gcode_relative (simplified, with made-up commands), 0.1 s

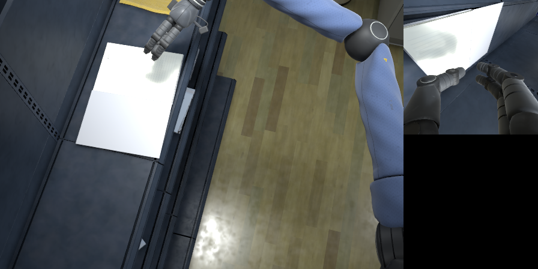R 722 -818 452, 63 55 -55, 10 64 76, 23, tips 0 -24 177, 15 22 178, -15 22 178. Camera 554 -49 1687, 2 -37 -93, -100 -2 -1

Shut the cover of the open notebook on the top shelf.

G91 G1 X8.3 Y15.8 Z5.5 A-2.0 B0.7 C1.3 S23.4
